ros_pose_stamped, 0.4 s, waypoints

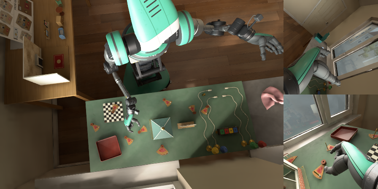R 528 -266 810, 68 29 -67, 39 -92 0, 34, tips 15 12 125, 15 81 126, 7 43 74, -10 40 66, -21 39 59. L 407 502 1291, 100 5 -7, 6 -99 12, 96, tips 15 12 123, 21 -106 124, 4 -106 125, -13 -107 122, -28 -104 102. Base. Camera 514 -206 2022, -17 6 -98, 33 95 0
right_pose: {position: {x: 0.5282, y: -0.2664, z: 0.8100}, orientation: {x: -0.895, y: -0.184, z: -0.398, w: 0.079}}
right_gripper: {position: 0.0345}
right_thumb: {thumb_x: 0.0151, thumb_y: 0.0125, thumb_z: 0.1245}
right_index: {index_x: 0.0150, index_y: 0.0808, index_z: 0.1258}
right_middle: {middle_x: 0.0066, middle_y: 0.0431, middle_z: 0.0738}
right_ring: {ring_x: -0.0100, ring_y: 0.0399, ring_z: 0.0656}
right_little: {little_x: -0.0211, little_y: 0.0391, little_z: 0.0594}
left_pose: {position: {x: 0.4075, y: 0.5024, z: 1.2907}, orientation: {x: 0.728, y: 0.065, z: 0.682, w: 0.023}}
left_gripper: {position: 0.0960}
left_thumb: {thumb_x: 0.0150, thumb_y: 0.0120, thumb_z: 0.1231}
left_index: {index_x: 0.0211, index_y: -0.1056, index_z: 0.1242}
left_middle: {middle_x: 0.0039, middle_y: -0.1062, middle_z: 0.1253}
left_ring: {ring_x: -0.0126, ring_y: -0.1069, ring_z: 0.1215}
left_little: {little_x: -0.0282, little_y: -0.1044, little_z: 0.1022}
base: {forward: 0.0000, left: 0.0000, turn_left: 0.000}

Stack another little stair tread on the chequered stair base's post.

right_pose: {position: {x: 0.5328, y: -0.2652, z: 0.8033}, orientation: {x: -0.895, y: -0.184, z: -0.397, w: 0.079}}
right_gripper: {position: 0.0309}
right_thumb: {thumb_x: 0.0151, thumb_y: 0.0165, thumb_z: 0.1245}
right_index: {index_x: 0.0150, index_y: 0.0778, index_z: 0.1258}
right_middle: {middle_x: 0.0066, middle_y: 0.0433, middle_z: 0.0734}
right_little: {little_x: -0.0207, little_y: 0.0391, little_z: 0.0595}
left_pose: {position: {x: 0.4074, y: 0.5021, z: 1.2908}, orientation: {x: 0.728, y: 0.065, z: 0.682, w: 0.023}}
base: {forward: 0.0000, left: 0.0001, turn_left: 0.000}
